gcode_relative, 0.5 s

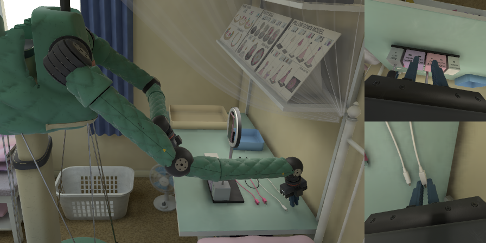R 1026 -356 41, 27 5 -96, 95 12 27, 11. L 562 -69 146, 54 -12 -83, 22 98 0, 30. Base. Camera 214 -1445 959, 22 89 -40, 98 -21 5

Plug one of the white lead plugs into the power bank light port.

T1 G91 G1 X-110.2 Y-19.9 Z42.7 A4.8 B-9.2 C9.5 S0.2
T2 G91 G1 X-1.1 Y-0.8 Z0.6
